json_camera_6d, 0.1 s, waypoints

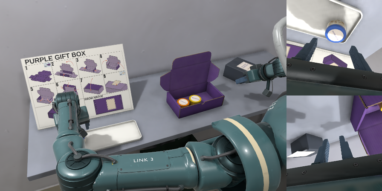R 447 -66 1069, -35 19 92, -91 14 -38, 26. L -258 128 892, -13 52 84, -92 25 -29, 79. Base. Camera 1569, -1 -78 -62
{"right": {"position": [0.447, -0.066, 1.069], "rotation": [0.199, 0.972, -0.121, -0.915, 0.140, -0.378], "gripper": 0.026}, "left": {"position": [-0.258, 0.128, 0.892], "rotation": [0.362, 0.817, -0.450, -0.923, 0.247, -0.294], "gripper": 0.079}, "base": [0.000, 0.000, 0.000]}

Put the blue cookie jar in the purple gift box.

{"right": {"position": [0.447, -0.066, 1.069], "rotation": [0.195, 0.972, -0.128, -0.915, 0.134, -0.380], "gripper": 0.026}, "left": {"position": [-0.260, 0.132, 0.894], "rotation": [0.348, 0.820, -0.454, -0.928, 0.232, -0.291], "gripper": 0.079}, "base": [0.000, 0.000, 0.001]}
